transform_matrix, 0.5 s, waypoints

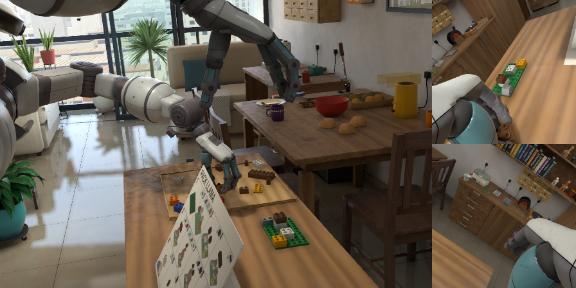R 600 -348 508, 0 0 -100, 100 0 0, 119, tips 21 -14 152, 30 130 154, 6 130 155. L 654 249 97, -1 0 -100, -74 68 1, 26, tips 21 -34 153, 34 -79 155, 9 -81 154. Base. Camera 391 -1149 684, 17 94 -30, 98 -21 -7
right matrix: 0.000 1.000 -0.003 0.600 1.000 0.000 -0.003 -0.348 -0.003 -0.003 -1.000 0.508; gripper: 0.119; thumb: 0.021 -0.014 0.152; index: 0.030 0.130 0.154; middle: 0.006 0.130 0.155
left matrix: -0.677 -0.736 -0.013 0.654 -0.736 0.677 -0.002 0.249 0.010 0.008 -1.000 0.097; gripper: 0.026; thumb: 0.021 -0.034 0.153; index: 0.034 -0.079 0.155; middle: 0.009 -0.081 0.154
base: 0.000 0.000 0.000

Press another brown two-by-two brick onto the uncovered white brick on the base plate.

right matrix: 0.000 1.000 -0.002 0.600 1.000 0.000 -0.001 -0.348 -0.001 -0.002 -1.000 0.508
left matrix: -0.132 -0.991 -0.005 0.760 -0.991 0.132 -0.012 0.071 0.013 0.003 -1.000 0.097; gripper: 0.011; thumb: 0.024 -0.059 0.145; index: 0.032 -0.066 0.150; middle: 0.008 -0.068 0.149
